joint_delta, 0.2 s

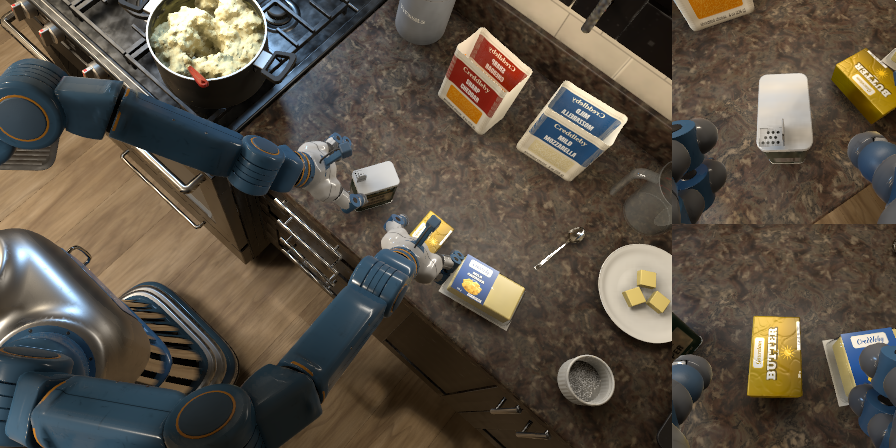R joints 56 42 43 88 115 -17 -75, 628 -435 139, 71 0 -70, 0 -100 0, 87, tips 0 -56 116, 15 54 117, -15 54 118. L joints -27 68 19 67 94 -31 -25, 626 -252 154, 65 -35 -68, -47 -88 0, 77, tips 0 51 116, 15 -49 117, -15 -49 117. Torso joints 245. Camera 272 -481 1078, 28 18 -94, 67 -74 5

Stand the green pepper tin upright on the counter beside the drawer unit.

R499502500497500498499501t500500500i500500500m500500500 L498448493574483499545501t500500500i500500500m500500500
